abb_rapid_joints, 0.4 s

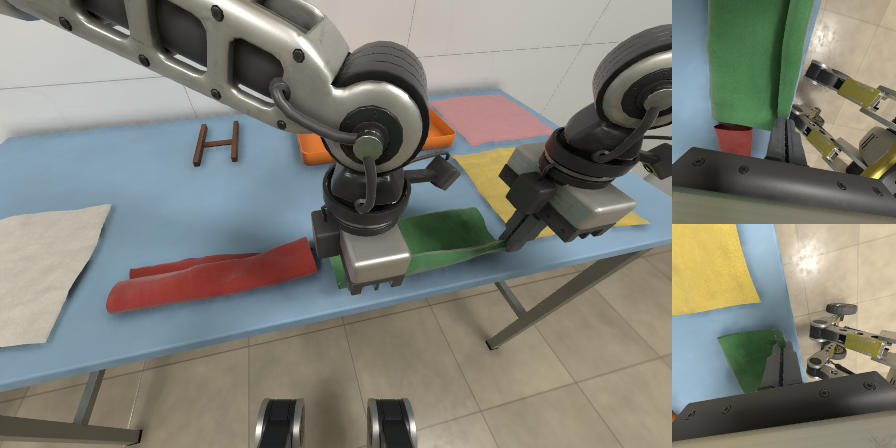R joints 127 63 -123 129 -78 81 -43, 339 -244 59, 1 0 -100, -98 -22 -1, 2. L joints 120 8 -105 118 -67 69 24, 279 -23 62, 1 1 -100, -98 -22 -1, 2. Torso joints 253. Base. Head 0 49. Camera 118 0 344, 66 0 -75, 0 -100 0
T_ROB_R: MoveAbsJ [127.1,63.4,-123.0,128.7,-77.6,80.7,-43.0], vmax, fine, tool0;
T_ROB_R: g_MoveTo 2.0;
T_ROB_L: MoveAbsJ [119.9,7.9,-105.4,117.5,-67.5,68.5,23.8], vmax, fine, tool0;
T_ROB_L: g_MoveTo 1.6;
Set_torso [253.4];
Set_base [0.0,0.0,0.0];
Set_head [0.0,48.7];

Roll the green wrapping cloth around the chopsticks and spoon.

T_ROB_R: MoveAbsJ [123.6,63.7,-124.6,129.6,-81.2,78.2,-42.1], vmax, fine, tool0;
T_ROB_R: g_MoveTo 3.0;
T_ROB_L: MoveAbsJ [117.4,6.4,-108.0,118.5,-70.8,65.6,25.9], vmax, fine, tool0;
T_ROB_L: g_MoveTo 2.6;
Set_head [-0.1,48.7];
